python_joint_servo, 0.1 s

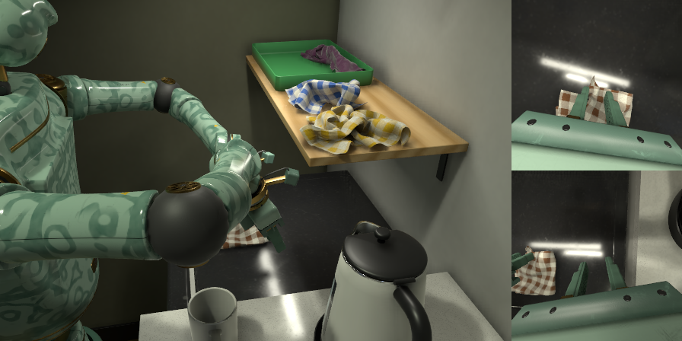R joints 107 28 -108 106 -129 78 49, 528 -88 127, 37 7 -92, 21 -98 0, 32. L joints 86 32 -96 100 83 -87 -80, 542 131 40, 36 0 -93, 1 -100 0, 28. Torso joints 323. Base. Camera 348 -768 679, 18 86 -48, 98 -21 -1
right.servo_j([1.876, 0.496, -1.891, 1.853, -2.259, 1.364, 0.859])
right.gripper.move(0.032)
left.servo_j([1.501, 0.565, -1.683, 1.744, 1.445, -1.511, -1.401])
left.gripper.move(0.028)
torso.move(0.323)
base.move(0.000, 0.000, 0.000)

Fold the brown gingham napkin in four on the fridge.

left.servo_j([1.538, 0.584, -1.672, 1.779, 1.494, -1.546, -1.390])
